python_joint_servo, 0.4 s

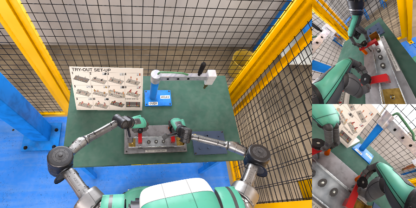R joints 74 46 -97 113 35 -63 74, 468 -93 111, 0 1 -100, 99 14 0, 30, tips 17 26 124, 24 70 125, 6 71 125, -10 42 56, -22 42 51. L joints 88 47 -109 97 105 -35 -33, 467 97 114, 1 1 -100, -33 94 0, 30, tips 16 -24 124, 24 -68 125, 6 -70 125, -10 -43 56, -22 -42 51. Torso joints 381. Base. Camera 35 126 1336, 44 -10 -89, -5 -100 8
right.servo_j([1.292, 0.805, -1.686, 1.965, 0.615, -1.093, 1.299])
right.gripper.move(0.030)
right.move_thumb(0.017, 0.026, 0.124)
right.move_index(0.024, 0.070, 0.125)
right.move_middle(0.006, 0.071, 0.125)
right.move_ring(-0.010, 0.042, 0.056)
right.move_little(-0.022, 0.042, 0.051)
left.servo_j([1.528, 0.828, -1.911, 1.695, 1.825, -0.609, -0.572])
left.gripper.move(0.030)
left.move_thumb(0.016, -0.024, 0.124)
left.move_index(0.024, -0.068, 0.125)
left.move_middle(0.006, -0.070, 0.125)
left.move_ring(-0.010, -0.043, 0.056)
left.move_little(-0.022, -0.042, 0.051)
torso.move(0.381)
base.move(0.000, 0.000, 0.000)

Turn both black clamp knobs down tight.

right.servo_j([1.206, 0.533, -1.582, 1.800, 0.602, -1.705, 1.961])
right.gripper.move(0.015)
right.move_thumb(0.017, 0.047, 0.118)
right.move_index(0.022, 0.058, 0.122)
right.move_middle(0.006, 0.059, 0.121)
right.move_ring(-0.011, 0.043, 0.056)
right.move_little(-0.021, 0.041, 0.052)
left.servo_j([1.345, 0.609, -1.628, 1.270, 2.105, -1.227, -1.525])
left.gripper.move(0.015)
left.move_thumb(0.016, -0.044, 0.119)
left.move_index(0.022, -0.058, 0.122)
left.move_middle(0.006, -0.060, 0.122)
left.move_ring(-0.010, -0.043, 0.055)
left.move_little(-0.021, -0.042, 0.051)
base.move(0.000, 0.000, -0.001)
